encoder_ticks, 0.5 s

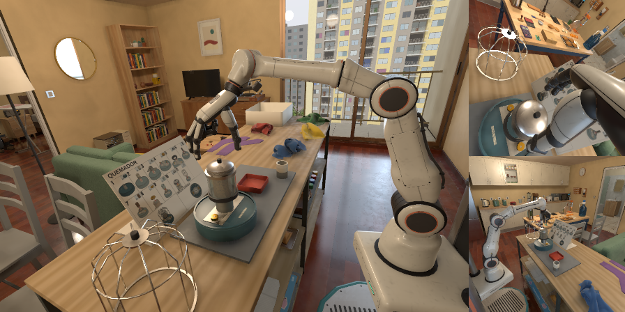R joints 15 13 69 0 85 -69, 668 -54 1132, 0 -1 -100, 89 46 -1, 120, tips 21 -5 177, 34 137 178, 9 137 178, -14 57 94, -30 55 85. Torso joints 367. Camera 455 656 1426, 20 -89 -40, -98 -18 -8
2217,2194,2828,2051,3010,1266,120,21,-5,177,34,137,178,9,137,178,-14,57,94,-30,55,85,367

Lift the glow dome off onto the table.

2216,2174,2927,2097,2920,1263,107,21,0,177,34,129,178,9,128,178,-14,57,93,-30,56,84,367
